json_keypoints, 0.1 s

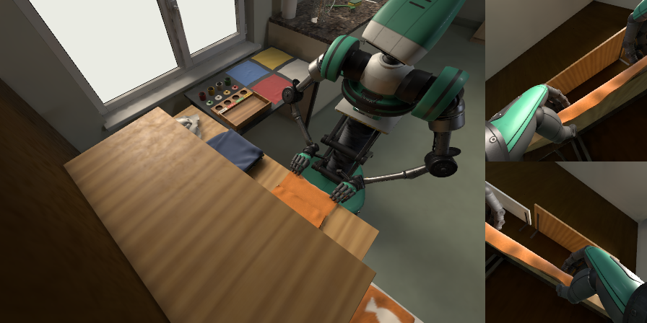R 445 -86 -6, 94 14 -31, 30 5 95, 29, tips 15 24 124, 21 67 126, 4 69 125, -12 66 122, -28 70 109. L 452 112 -11, 97 -13 -22, -21 7 -98, 36, tips 15 -20 124, 21 -72 125, 4 -72 125, -13 -72 121, -28 -73 109. Base. Camera 1033 156 949, -39 -43 -81, -68 73 -6
{"right": {"points": [331.8, -103.0, 30.7, 437.4, -87.1, -29.3, 452.2, -84.7, 17.5], "thumb": [15.1, 23.9, 124.3], "index": [21.2, 66.8, 125.6], "middle": [4.4, 69.2, 124.8], "ring": [-12.4, 66.0, 122.0], "little": [-27.5, 69.9, 109.1]}, "left": {"points": [335.5, 128.4, 14.7, 445.7, 114.1, -38.8, 457.5, 110.3, 16.3], "thumb": [14.9, -20.4, 124.2], "index": [21.1, -71.9, 125.4], "middle": [4.0, -71.8, 125.4], "ring": [-12.7, -72.1, 121.4], "little": [-27.7, -73.4, 109.2]}, "base": [0.0, 0.0, 0.000]}

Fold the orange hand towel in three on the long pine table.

{"right": {"points": [330.6, -103.3, 32.4, 437.3, -87.2, -23.9, 449.8, -85.2, 15.3], "thumb": [15.1, 27.9, 124.3], "index": [21.2, 60.8, 125.6], "middle": [4.4, 65.3, 125.3], "ring": [-12.4, 60.0, 122.0], "little": [-27.5, 64.9, 109.1]}, "left": {"points": [334.8, 128.8, 17.3, 445.8, 114.2, -32.2, 455.9, 111.0, 15.3], "thumb": [14.9, -24.4, 124.3], "index": [21.1, -66.9, 125.4], "middle": [4.0, -66.8, 125.4], "ring": [-12.7, -67.2, 121.4], "little": [-27.7, -68.4, 109.2]}}
